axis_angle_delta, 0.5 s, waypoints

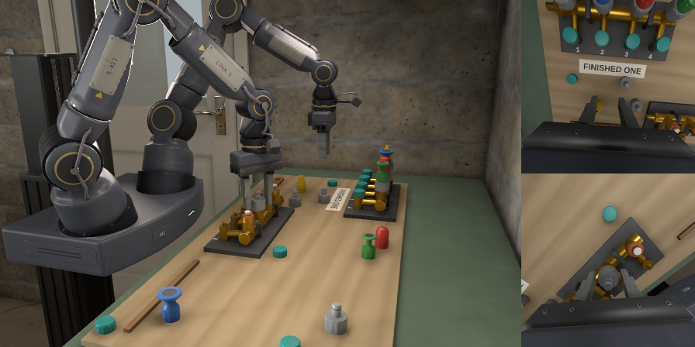R 374 20 99, 0 0 -100, -64 -77 0, 45. L 461 343 144, 0 0 -100, 1 -100 0, 37. Base. Camera 715 -909 447, -32 91 -27, 94 33 -3

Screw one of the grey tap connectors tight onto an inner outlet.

right position: -0.1 0.0 0.0; rotation: 0.00 0.00 1.00 67.7
left position: 0.0 0.0 0.0; rotation: -0.28 0.94 0.17 0.3
base: 0.1 0.0 0.0
